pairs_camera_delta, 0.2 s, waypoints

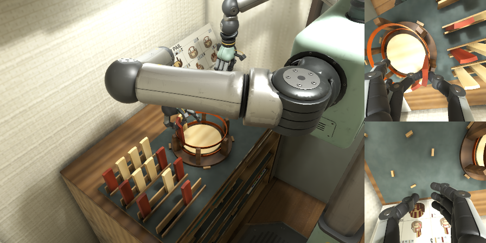R 207 -227 1324, 5 73 68, -69 52 -50, 24, tips 0 -22 145, 23 20 146, 0 20 146, -23 20 146. L -13 14 1106, 17 68 72, -86 46 -22, 5, tips 0 13 145, 23 -78 145, 0 -10 147, -23 -79 144. Base. Camera 951, -5 -73 -68

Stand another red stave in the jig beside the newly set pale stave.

R: position x=+0 y=+0 z=+0 grip=+1 thumb thumb_x=+0 thumb_y=+0 thumb_z=+0 index index_x=+0 index_y=+0 index_z=+0 middle middle_x=+0 middle_y=+0 middle_z=+0 ring ring_x=+0 ring_y=+0 ring_z=+0 | L: position x=+1 y=+15 z=+14 rotation rx=+0.2 ry=-0.2 rz=+0.1 grip=-5 thumb thumb_x=+0 thumb_y=-13 thumb_z=-6 index index_x=+0 index_y=+0 index_z=+1 middle middle_x=+0 middle_y=+20 middle_z=-10 ring ring_x=+0 ring_y=+0 ring_z=+0 | base forward=+0 left=+0 turn_left=+0.0
